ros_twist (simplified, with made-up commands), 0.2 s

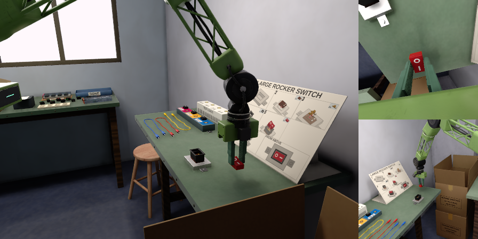R 970 -204 66, 0 0 -100, 98 18 0, 25. Base. Camera 717 -850 422, 12 95 -30, 99 -13 -2

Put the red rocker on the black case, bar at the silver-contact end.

twist: {linear: {x: -0.131, y: 0.207, z: 0.072}, angular: {x: 0.00, y: 0.00, z: 0.08}}
gripper: {position: 0.000}
cmd_vel: {linear: {x: 0.000, y: 0.000}, angular: {z: 0.00}}
